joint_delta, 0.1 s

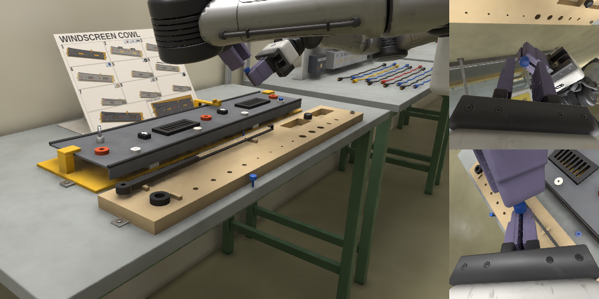R joints 68 23 -78 107 64 -44 23, 493 97 164, 22 79 -57, 89 -40 -21, 3. L joints 79 37 -75 89 118 -91 63, 517 129 206, -39 -47 -79, 26 -88 39, 28. Torso joints 373. Base. Camera -137 873 344, 64 -69 -34, -73 -69 2

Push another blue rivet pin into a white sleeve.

R500500500500500500501497 L492499492513493518505500
